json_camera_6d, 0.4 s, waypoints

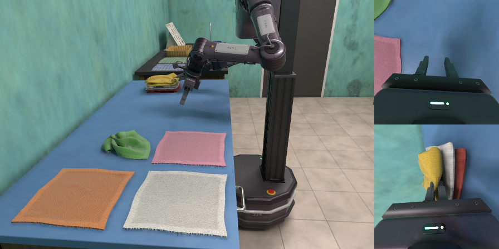R -74 -294 1802, -92 35 19, 40 84 37, 8. L -18 -114 1298, -33 84 42, 11 -41 91, 40. Base. Camera 1285, -4 -91 -41
{"right": {"position": [-0.074, -0.294, 1.802], "rotation": [0.032, -0.413, 0.910, 0.400, 0.840, 0.367], "gripper": 0.008}, "left": {"position": [-0.018, -0.114, 1.298], "rotation": [-0.936, -0.349, -0.042, 0.112, -0.408, 0.906], "gripper": 0.040}, "base": [0.000, 0.000, 0.000]}

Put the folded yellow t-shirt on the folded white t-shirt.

{"right": {"position": [-0.076, -0.300, 1.799], "rotation": [0.032, -0.407, 0.913, 0.398, 0.843, 0.361], "gripper": 0.028}, "left": {"position": [-0.019, -0.114, 1.298], "rotation": [-0.937, -0.348, -0.041, 0.112, -0.408, 0.906], "gripper": 0.040}, "base": [0.000, 0.000, 0.000]}
